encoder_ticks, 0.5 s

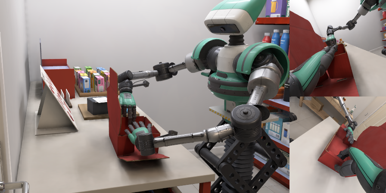R joints 59 54 -61 101 99 -63 -51, 465 -128 938, 5 7 -100, 9 99 7, 5, tips 15 44 122, 24 64 125, 6 64 125, -10 42 51, -22 42 50. L joints 53 40 -62 69 139 -74 -81, 459 89 904, -28 -58 -77, -9 81 -58, 29, tips 54 -104 75, 27 -143 97, 4 -153 102, -18 -145 97, -40 -122 86. Torso joints 295. Base. Camera 839 1270 1379, -29 -93 -22, -95 30 1
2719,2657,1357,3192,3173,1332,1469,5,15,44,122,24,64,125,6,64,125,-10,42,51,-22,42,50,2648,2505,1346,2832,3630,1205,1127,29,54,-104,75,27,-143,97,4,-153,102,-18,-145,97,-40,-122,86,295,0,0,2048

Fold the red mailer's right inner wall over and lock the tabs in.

2724,2634,1328,3149,3182,1324,1451,10,15,41,122,24,67,125,5,67,125,-9,42,51,-21,41,52,2648,2487,1338,2800,3632,1191,1134,29,55,-104,74,27,-143,97,4,-153,102,-18,-145,98,-40,-122,86,295,0,0,2048
